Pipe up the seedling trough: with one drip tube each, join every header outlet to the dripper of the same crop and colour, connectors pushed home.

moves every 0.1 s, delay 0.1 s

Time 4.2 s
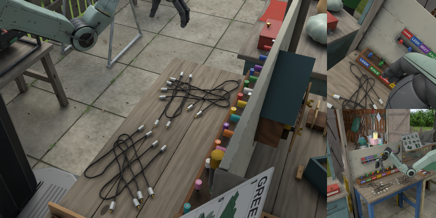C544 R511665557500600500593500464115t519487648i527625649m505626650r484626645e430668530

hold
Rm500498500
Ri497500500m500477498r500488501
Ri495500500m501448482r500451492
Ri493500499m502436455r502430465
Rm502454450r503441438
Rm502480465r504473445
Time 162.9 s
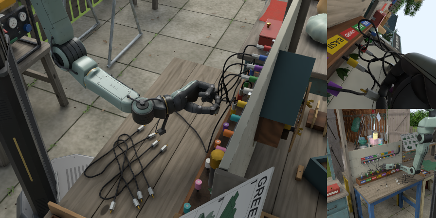C544 R556696463593496463536489593000t521543629i526562631m508552585r487549575e427672504

R521512497496505495500
R511512498
R504508499t501507497r500499501
Rt501508497i500494496m500500499
Ri501493496r500500499
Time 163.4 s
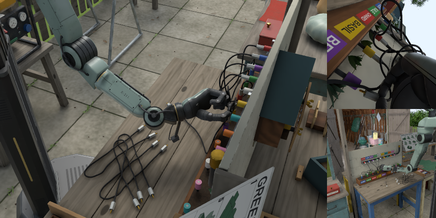C544 R564700461590488458541490591000t521543629i526562631m508552585r487549576e434668500

Rt502509496
Ri502492495m500500499
hold
Rt502510495i501491494m500500499r500500499
Rt502511495i501490494
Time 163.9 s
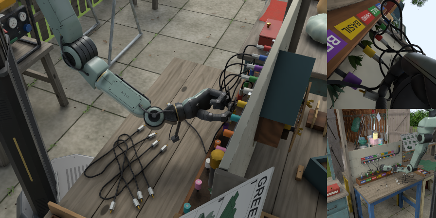C544 R564700462590488458541490591000t522544629i527562631m508552584r487549575e434669500

Rm500500499
Rt502512494i498490494
Rt503512494
Ri497490494m500500499r500500499
Rt506513493i502488492
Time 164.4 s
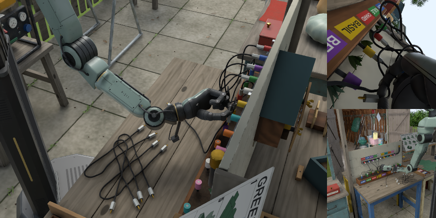C544 R564700462590488458541490591000t517545629i525561631m508552583r487549574e434669500

Rt506512494i502489493
hold
R500500501504500500500
R499501502509500501500
R497502502513500502500t506513493i501488492
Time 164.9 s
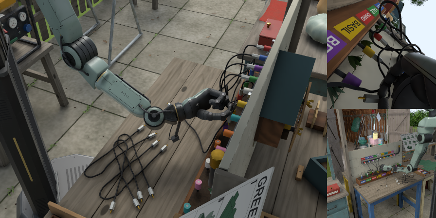C544 R564701462590490457541486590000t518545629i527561631m508552582r487549573e434669501

R497501502514500501500
R498500502510500500500
Rt506515492i502487491
hold
Rt506516491i502486490m500501499r500501499
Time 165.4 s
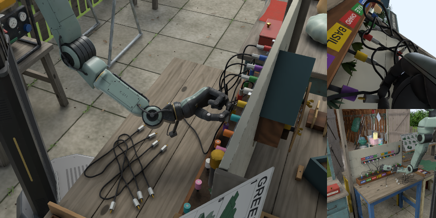C544 R563702463590499456542472587000t517545629i526561631m508552582r487549573e433669502

hold
Rt507517491i503485490
R500500500502500500500i503484489m500500499
R500500500504500500500t507518490
R501501500504500500500t507519489i503483488
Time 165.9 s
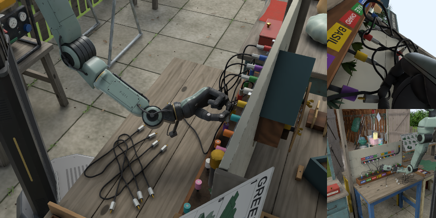C544 R563702463590500456542471586000t517545629i526561631m508553581r487550572e433669502

R500503500
R500504500
R500504499t508520488i504482487r500500499
R499504497
R497506495t508521488i504481486m500500499
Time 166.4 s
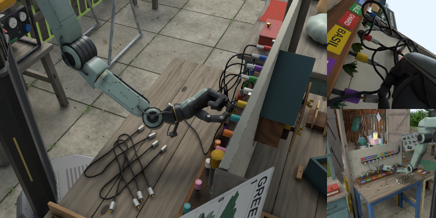C544 R563703462590501457541468585000t517545629i525561631m508553580r487550571e434669501

R497509496
R498511498t508522487i505480485r500500499
R498513500t508523486i505479484m500500499
R498513501
R498516501t509524485i506478483
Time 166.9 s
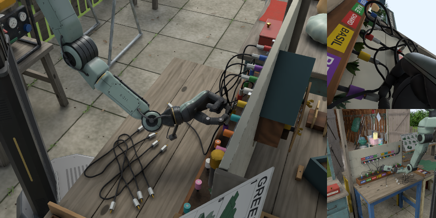C544 R562705461590500457541468585000t517546629i525562632m508553579r487550570e436668499

R498517501i505477482r500501499
R498517501t510524484i506476481m500500499
hold
Rt511524484i506475480
Rt511522486i506476482
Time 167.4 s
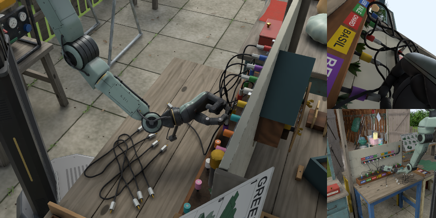C544 R562706461590499457541468585000t514548629i525563632m508553578r487551569e437667499

Rt510519488i505479484
R498516500t510517490i504481486m500500501r500500501
R497517499t510514492i504483488r500499501
R497518499t509511494i503485491m500500502r500499502
R497518500t509508495i502488492m500500503r500499502
R498515500t509505497i502491494m500500503r500499503
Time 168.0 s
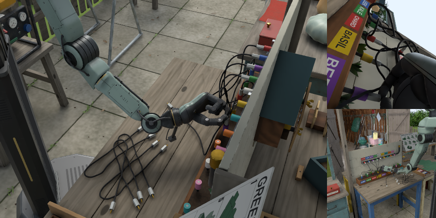C544 R562707461590499457541468585000t514548629i525563632m508553580r487550571e437667498

Rt508504498i500492495m500500504r500499503
Rt507505497i499490494
hold
hold
Rt507507496i503488493r500500501
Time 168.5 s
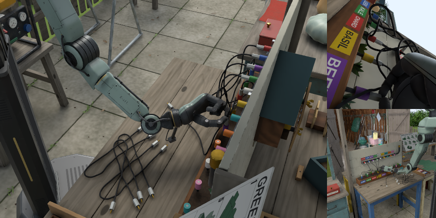C544 R561707461590500457541468585000t516547629i524565633m508553584r487549574e437667498

hold
Rt507508495i502487492
hold
Rt509510495i497487492r500500499
hold
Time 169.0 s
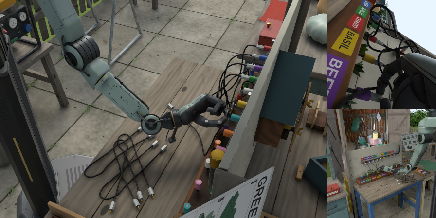C544 R561708461590500457541468585000t514546629i530564632m508553584r487549575e437667498

Rt510511494i499485491m500500499
hold
Rt511512493i503483489
hold
Rt511514493m500500499r500501499
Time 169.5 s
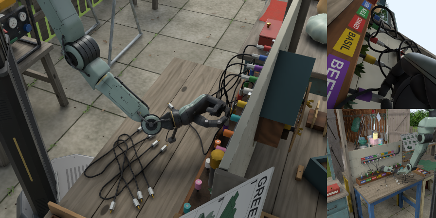C544 R561708461590500457541468585000t512546629i525565633m508553583r487549574e437667498

R498506500t511512493i503484489
R499500500500500500500t509503497i501496494m500500502r500500502
R500495500500500499500t506490499i498511497m499499506r500499505
R499494500t506484500i498519498m499500506r500499506
R495497502t505482501i497521500m500500503
R488499506t505488501i498516500m500500502
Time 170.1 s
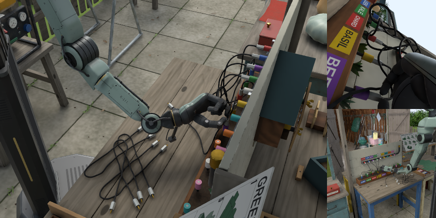C544 R561707461590500456541468585005t518538628i524573630m508552588r487549578e435668499

R479500512t503496500i498510500
R469500516502499500500t501501500i500501501
R461498518504497501500i501496501
R457496519507496503500
R455494519509495505500i500497500
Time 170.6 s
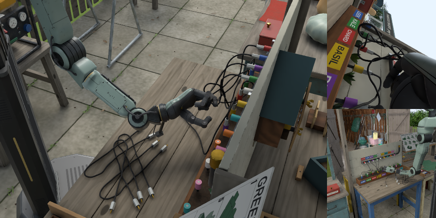C544 R545706469591504459539465585021t522528629i523586631m508552590r487549580e415675512

R456492518511493507500
R459491519513492509500
R464492522513491511500
R471494528513490514500
R476496531513489517500
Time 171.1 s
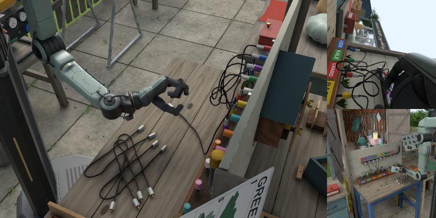C544 R523703481593528476535453581020t522529629i522584631m508552590r487549580e398677525

R480500533512489520500
R484504533512489522500
R487507530512491525500
R489510526512494527500
R493512521512497529500
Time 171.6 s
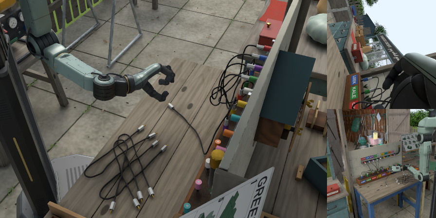C544 R512706500574567502542451576020t522529629i522584631m508552590r487549580e395676528

R496515518511499530500
R500518514510502531500
R504521510509504531500
R507524508508505531500
R511527506507506531500
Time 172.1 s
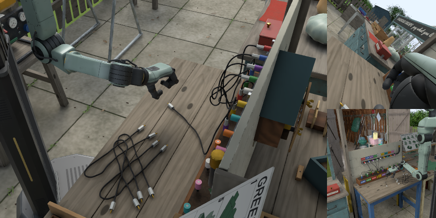C544 R509717509526595517569469566020t522529629i522584631m508552590r487549580e406677519

R512528504506507528500
R512529503504506523500
R509528503502504516500
R504525502501502508500
R500518500
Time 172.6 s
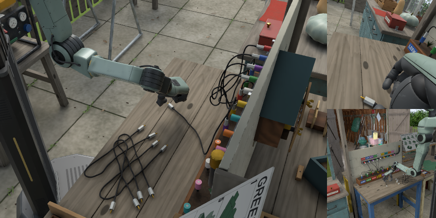C544 R513733511485596525582498557020t522529629i522584631m508552590r487549580e422674512

R499508499
hold
R500499500500500500500
hold
hold
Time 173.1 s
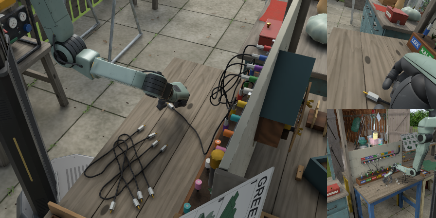C544 R513737511485596525582498557020t522529629i522584631m508552590r487549580e423674512

R504509503t500502500i500496500
R508517505t500503500i501495500
R508518505t500503500i501495500
R506516504t500503500i501495500
R503513502t500503500i500495500
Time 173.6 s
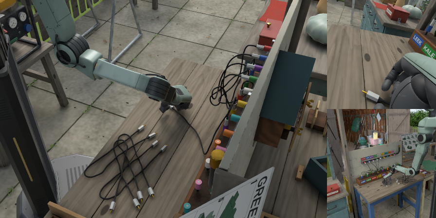C544 R516743513484595525582499557015t522532629i523579631m508552590r487549580e426673511

R500509501i500495500
R499505500t500503500i501495500
R500503500t500503500i501495500
R500501500t500504500i501495500
Ri500495500
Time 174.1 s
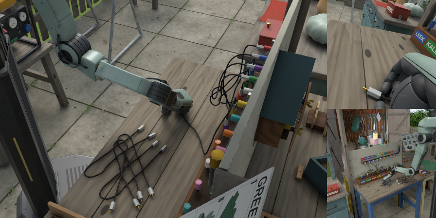C544 R516747513485596525582498557006t523536629i524571631m508552590r487549580e427673511

Rt499503500i500495500
Rt499503500i500495500
Rt500504500i501495500
Rt500499500i500499500
Rt501510495i502490494m500500498r500500498
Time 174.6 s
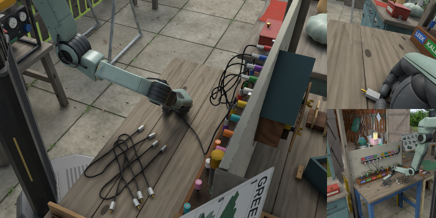C544 R516747513485596525582498557000t522541629i525565631m508552590r487549580e427673511

Rt503520488i504482486m500500496r500500496
Rt503525485i505477483
Rt503521489i504482488m500500496r500500496
R500497500t502516493i503486492m500500496r500500497
R500494500t501512495i502488494m500500496r500500497
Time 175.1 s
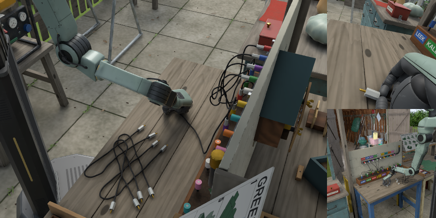C544 R516747513485596525582498557000t522544627i525562629m508552584r487549575e427673511

R500489500t502513494m500500496r500501497
R500486500m500500496r500501497
R500491500
R500497500i502487492m500500497r500501497
hold
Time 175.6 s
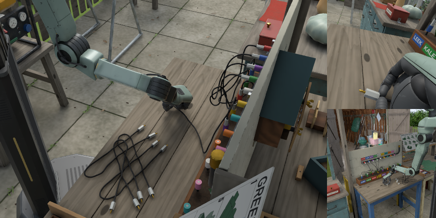C544 R516742513485596525582498557000t522543628i526562630m508552579r487550570e425673512

Rm500501498r500501498
hold
R500496500500499500500
R501485499499498499500
R502476496498496496500
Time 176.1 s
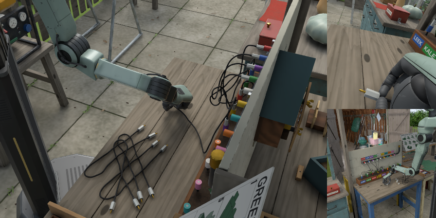C544 R516741513485596525582498558000t522543628i525562630m508553576r487551568e425673512

R502474491495490491500t502514493m500501499r500501499
R504474486491484485500t502517491i503484489
R505476482489479482500t503520489i504481487
R506479480488477481500t504523487i505479485
R507480480487477480500t504525485i505477483
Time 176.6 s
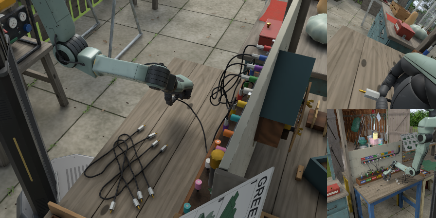C544 R519727505505600508561490579000t522544628i526562630m508554575r487552567e425673511

R506480480486477481500t505528482i506474480
R505480479486478481500
R505481479485478481500t505528482i506474479
R505482480484477481500
R506481480484478481500
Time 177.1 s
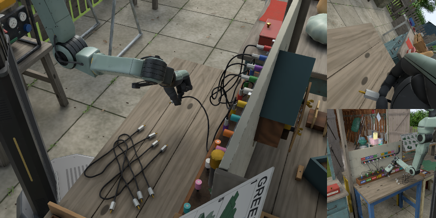C544 R524715493543590492519500598000t522544628i525562630m508554575r487552567e425673509

R506481480483478482500
R505482479482478482500
R505482480482478483500
R507482480482478483500
R509483479482478484500
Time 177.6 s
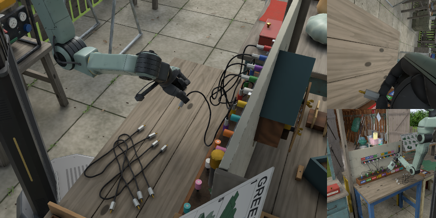C544 R529704482575566491482533593000t522544628i525562630m508554575r487552567e425672506

R510483479482477485500
R512484479482476486500
R513485480482475487500
R514486480483474487500
R514487480484474487500
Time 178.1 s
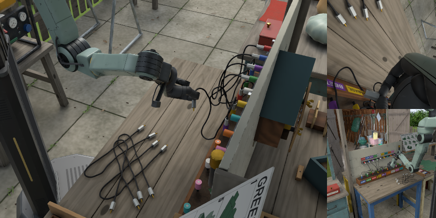C544 R536694471590542513459568561000t522545628i525562631m508554575r487552567e433668498

R514486480485474487500
R513486481486473487500
R512485481486473487500
R511485481486473487500
R511483480487473487500
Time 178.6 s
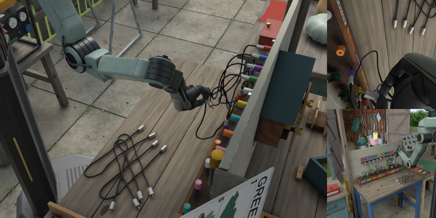C544 R542685461582528549460590516000t522545628i525562631m508554575r487552567e444659485

R511482481488473488500
R511483482489476489500
R511486484491482491500
R513491488494489494500
R512496492
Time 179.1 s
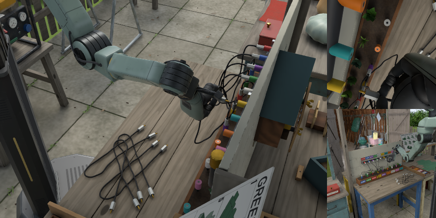C544 R548677453560525576479597484000t522545628i525562631m508554575r487552567e454646473

R507499497499499500500
hold
hold
hold
hold
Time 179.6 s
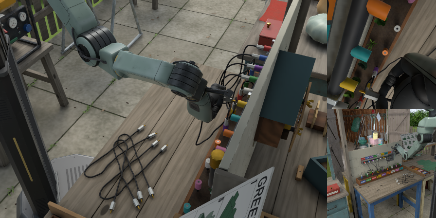C544 R550676451558526577480596482000t522545628i525562631m508554575r487552567e456644472

R501501498
R502501496
hold
R500500499
hold
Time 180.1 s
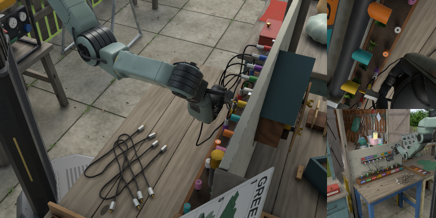C544 R551677450559526577480596482000t522545628i525562631m508554575r487552567e457643472

hold
hold
R501500500
R503500499
R504499499
R503499498
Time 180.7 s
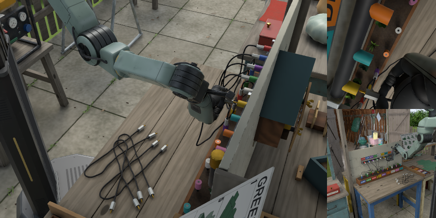C544 R552676450558526577480596482000t522545628i525562631m508554575r487552567e457642471

R503500498
R504497497
R505494496t505524485i505476482m500500501r500500501
R507495495t505522487i505478484r500499501
R508497494
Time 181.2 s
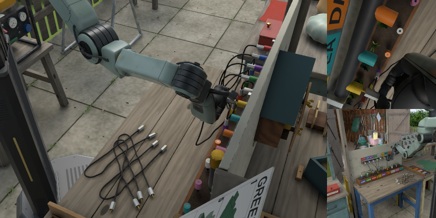C544 R553675449558526577480596483000t520545628i525562631m508554576r487552568e459640470

R509498495t505523486i505477482m500499502r500499501
R510498494499500500500
R512497493
R513497493
R513497493
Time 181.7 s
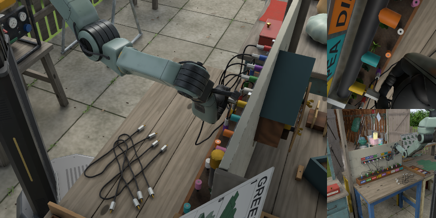C544 R554675449558526577479596483000t520546628i525563632m508553578r487551569e461638469

hold
R510499495
Rt506524485i506475481
hold
R506499498t505514491i504486488m500500502r500499503
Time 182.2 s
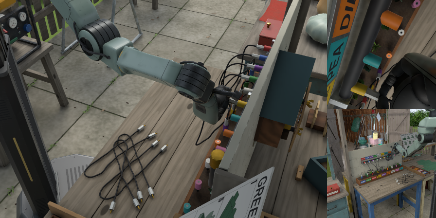C544 R554675448558526577479596483000t520546628i525563632m508553578r487551569e461637468

R501499501500500500500t503495498i500507496m500499506r500499506
R500499502t502481501i497523499m500497507r500500508
R497499500t502478503i497525500m500500509r500499507
R490496491499501500500t501482501r500499505
R484495482499503498500t500493500i499506500
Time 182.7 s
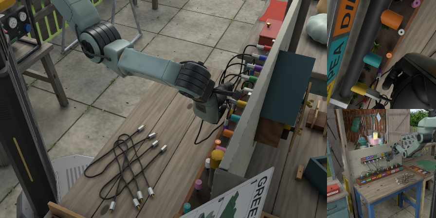C544 R553674447559527576479596482025t522525629i522588630m508552588r487549578e459639469

R484498481499508494500
R485502485499513489500t500501500i500499500
R486501494500516486500
R485498501501517486500
R484495507504518486500
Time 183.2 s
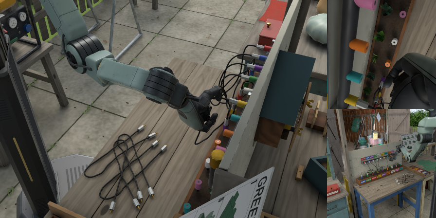C544 R545673440579515559494599484026t522525628i522588630m508553589r487549579e443655476

R482492510507520485500
R480491512509520484500
R478490513514521483500
R478490514519522482500
R480492514523521483500
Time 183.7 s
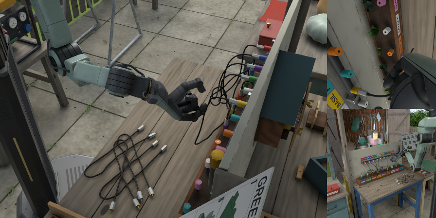C544 R535667444595480522520598504026t522525628i522588630m508553589r487549579e421672498

R482495512525519484500
R484498509527517485500
R487501507528516486500
R489503507529514487500
R491504508530512487500
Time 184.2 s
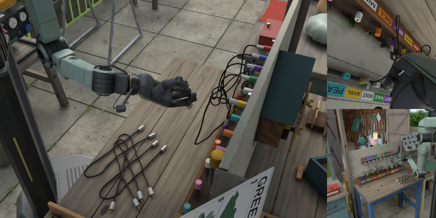C544 R526664447586456474551577538026t522525628i522588630m508553589r487549579e405677517

R493505508530511487500
R494507508530511487500
R495509507531510488500
R496510507531509488500
R496510507530508488500
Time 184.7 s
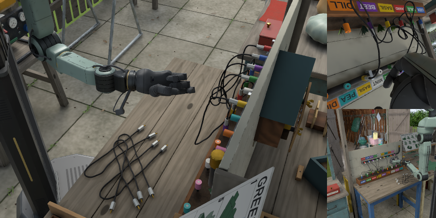C544 R522669449567466433575531559026t522525628i522588630m508553589r487549579e396677527

R496510506530508489500
R496509505531508489500
R496508504531508488500
R495508503530508488500
R495506503529508488500
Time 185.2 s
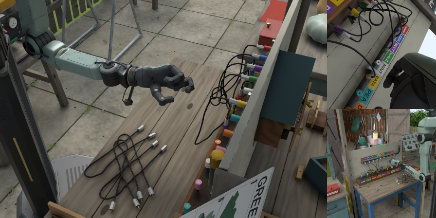C544 R519676450550500413585479549026t522525628i522588630m508553589r487549579e390676529

R495505503528508489500
R496506503528508490500
R496508503528508490500
R495510504529509490500
R493513504530510490500
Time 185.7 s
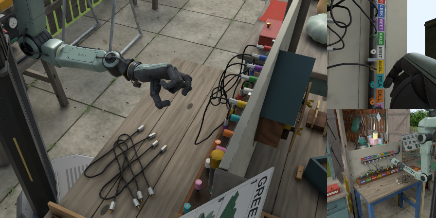C544 R516682452540540417582444512026t522525628i522588630m508553589r487549579e388676528

R493515505531511490500
R492518506531512492500
R491521507530513493500
R489525509530514494500
R487529510530515496500
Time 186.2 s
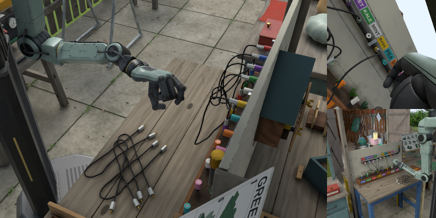C544 R511695457532577444568440457026t522525628i522588630m508553589r487549579e387676527

R483534513530516498500
R480539517529516500500
R476543520528517502500
R472547522527518504500
R472546522524516506500
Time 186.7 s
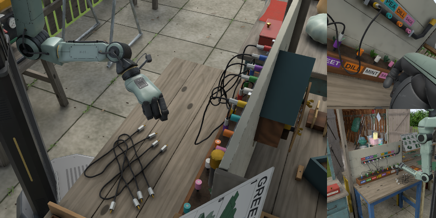C544 R498719469521597485545477414026t522525628i522588630m508553589r487549579e386676527

R475542519519513506500
R483535513512509504500
R491528506505504503500
R497517502502501502500
R499506500
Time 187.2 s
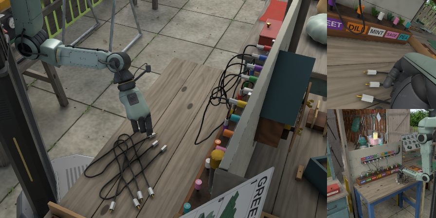C544 R489736476513599502533498406026t522525628i522588630m508553589r487549579e386676527

R500501500
hold
Ri500499500
R501506496t500504500i501496500
R503514492t500505500i501495500
R504517491500499499500i501495500
